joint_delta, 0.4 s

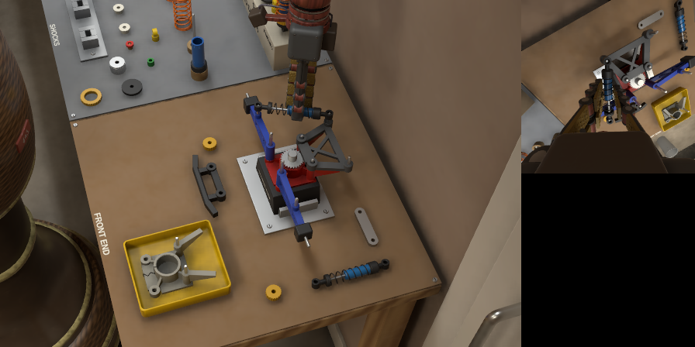R joints -11 33 29 72 -15 49 20, 689 77 132, 0 -20 -98, 3 -98 20, 19. Torso joints 341. Camera 738 -822 1191, -7 57 -82, 99 15 2

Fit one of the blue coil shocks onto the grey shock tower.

R500508504498498491503492
